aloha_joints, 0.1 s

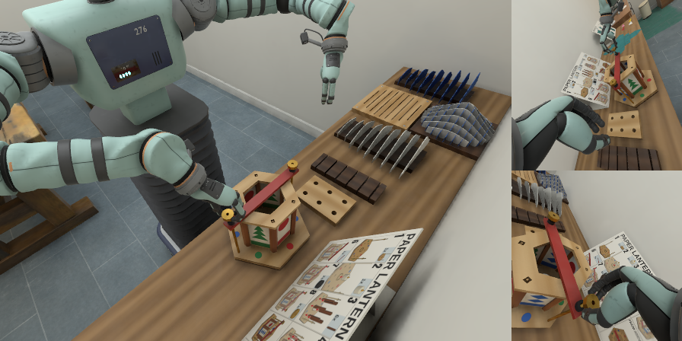R joints 82 53 -87 106 69 -57 74, 503 -84 219, -1 0 -100, 88 47 -1, 20, tips 12 22 105, 21 53 105, 5 55 105. L joints 37 82 -30 105 120 -70 -5, 458 327 291, 0 0 -100, -64 76 0, 13, tips 13 -27 104, 18 -52 106, 4 -52 105. Torso joints 330. Base. Camera 785 -234 689, -51 44 -74, 70 71 -7
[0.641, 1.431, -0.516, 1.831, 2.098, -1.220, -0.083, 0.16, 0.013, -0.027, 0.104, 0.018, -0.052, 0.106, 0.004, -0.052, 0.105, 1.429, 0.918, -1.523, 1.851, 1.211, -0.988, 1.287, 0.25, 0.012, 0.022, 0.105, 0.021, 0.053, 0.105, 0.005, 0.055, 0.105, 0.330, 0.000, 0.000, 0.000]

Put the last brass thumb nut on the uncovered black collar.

[0.641, 1.430, -0.516, 1.831, 2.098, -1.220, -0.083, 0.16, 0.013, -0.026, 0.104, 0.018, -0.052, 0.106, 0.004, -0.052, 0.105, 1.429, 0.912, -1.523, 1.852, 1.201, -0.995, 1.297, 0.07, 0.013, 0.032, 0.102, 0.020, 0.050, 0.104, 0.005, 0.051, 0.104, 0.330, 0.000, 0.000, 0.000]
